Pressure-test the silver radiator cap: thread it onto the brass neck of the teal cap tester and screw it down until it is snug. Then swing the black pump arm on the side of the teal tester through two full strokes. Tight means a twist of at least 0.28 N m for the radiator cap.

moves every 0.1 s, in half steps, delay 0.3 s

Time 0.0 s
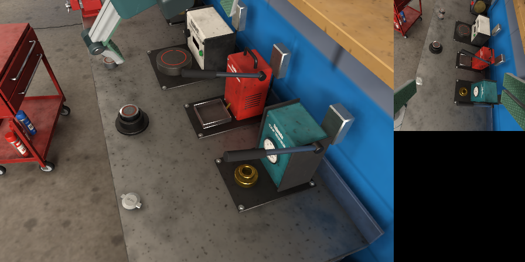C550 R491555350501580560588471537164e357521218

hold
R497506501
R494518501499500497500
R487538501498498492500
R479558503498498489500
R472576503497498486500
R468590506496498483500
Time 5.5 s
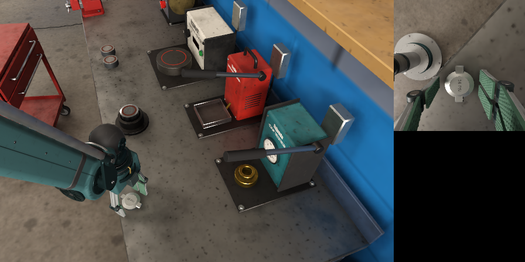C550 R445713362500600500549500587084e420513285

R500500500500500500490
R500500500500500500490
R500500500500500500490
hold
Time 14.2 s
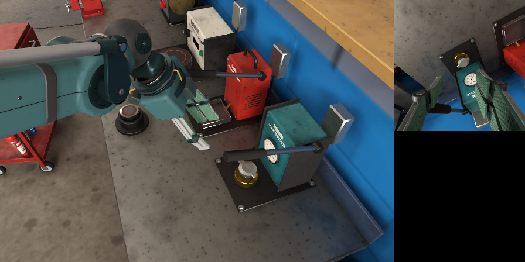C550 R503634369545588514509480598070e395510229

R526486434487474480500
R539508451486478481500
R552532471486480484489
R558546492489486491500
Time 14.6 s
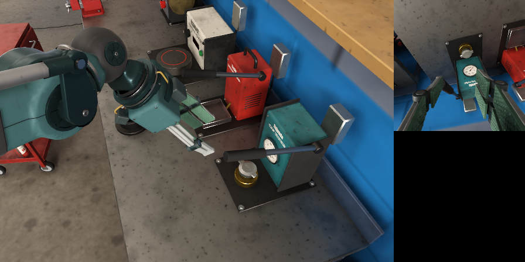C550 R504626356553583519484488598070e384516211

R556548505493494496497
R554546516
R545538515
R534526514498500499500
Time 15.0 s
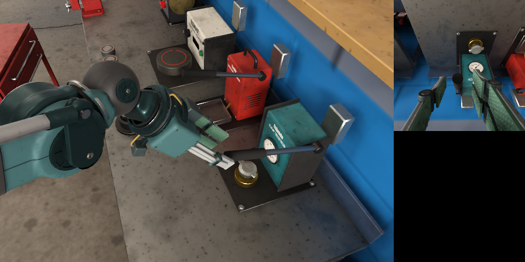C550 R514631349557579521468498595056e380516214

R521516509
R508508503
hold
R500500500
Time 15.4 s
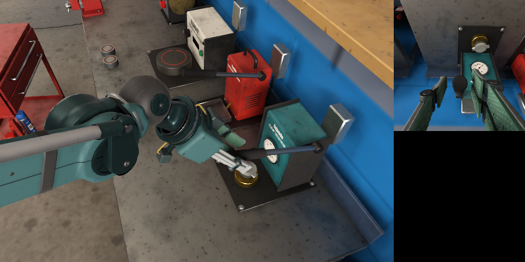C550 R524640352558579521467500594052e388512227

hold
R500500500500500500460
R500500500500500500460
R500500500500500500460
R500500500500500500460
R500500500500500500466
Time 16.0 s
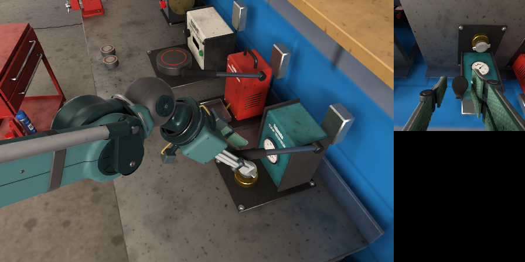C550 R525641352558579520467500594052e389511228

hold
hold
hold
hold
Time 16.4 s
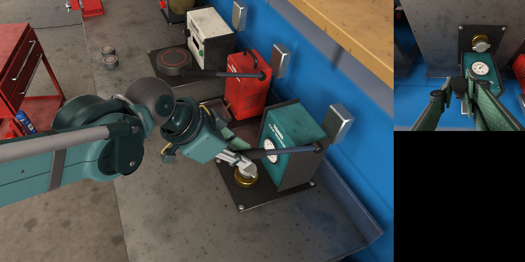C550 R525641352558579520467500594025e389511228

hold
R497518498502500497500
R491538496502500494500
R489566495504500491500
R489590495504500491500
R495596497501502491500
R500592500499502497500
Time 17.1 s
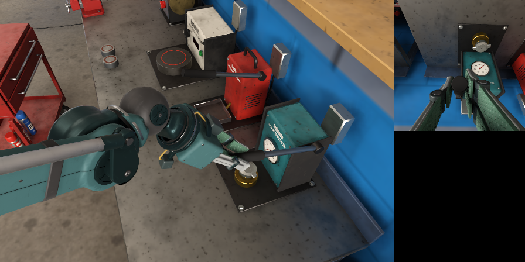C550 R524645352562575522467500594025e390511229

R506584502497502501500
R509574504497502501500
R512568503499502502500
R511558502498502503500
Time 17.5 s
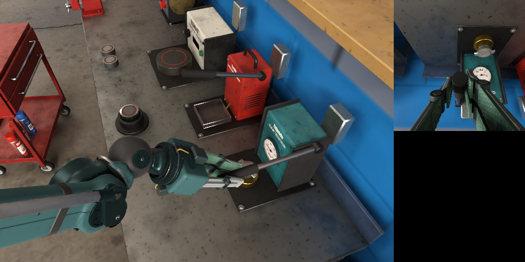C550 R523664351572564526466499594025e402509243

R509546504497502505500
R503520499
R497500498500496514500
R492472497495502516500
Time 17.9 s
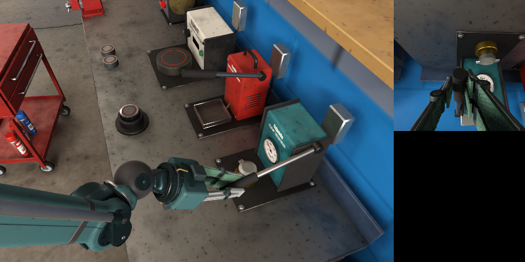C550 R525677352576558528466500594025e418509265

R489450495494502513500
R491442496497502508500
R495436497500502504500
R498424499500502507500
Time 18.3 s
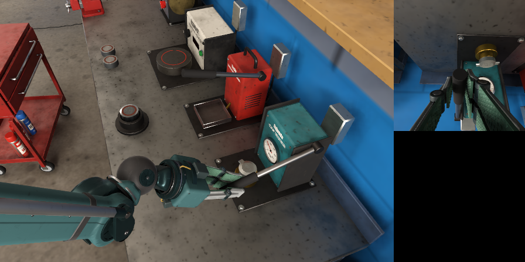C550 R524675352572564526466501594025e413508257

R504414500501502510500
R512412503500502507500
R516420505501504503500
R514446504501502498500
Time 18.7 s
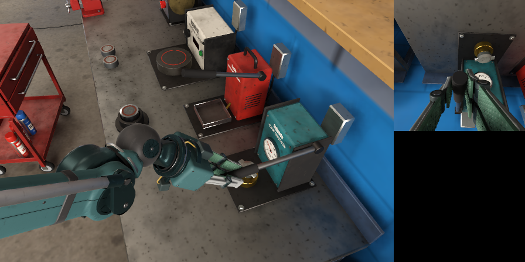C550 R522659351564574522466502594025e397509237

R508478503
R500510500504504493500
R494542498504504491500
R491574496505504489500
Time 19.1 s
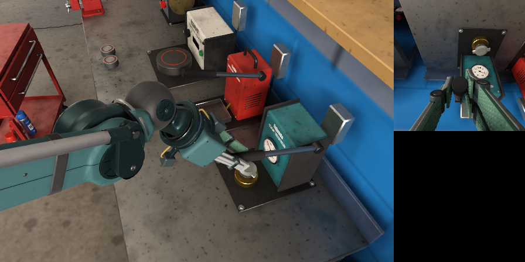C550 R525643352557580520466501594025e389511229

R491594496504502491500
R498596499502502494500
R504590500498502499500
R509580504496504502500
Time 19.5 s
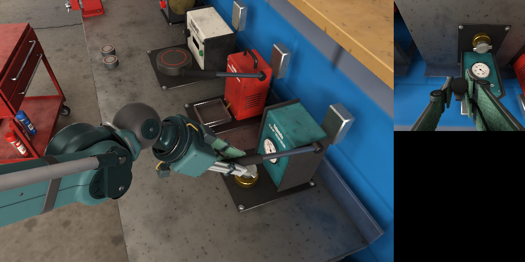C550 R523651352566571524466500594025e392510231

R512572503496504502500
R514568504501500503500
R514558504498504503500
R512544503496502507500
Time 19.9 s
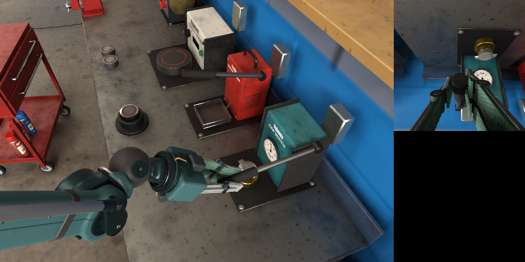C550 R523670352575561526467501594025e409508252

R504516500
R500496500494504513500
R495472497496502514500
R492452497496502514500
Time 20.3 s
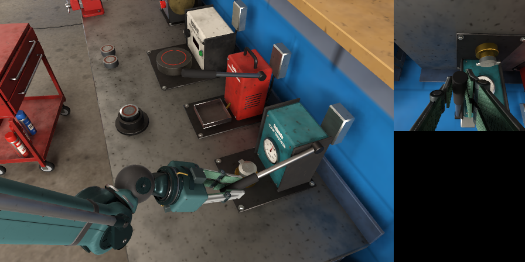C550 R525679352577557528466500594025e421510269

R493444496499502509500
R497436498501502503500
R500426500502502504500
R504418500500502507500
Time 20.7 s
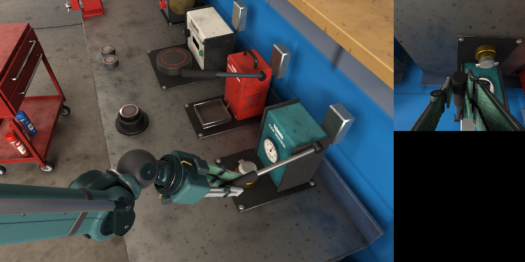C550 R523673352570568524466501594024e409508253

R512412503499504509500
R516418505498504506500
R516442505500502500500
R512468503503504495500
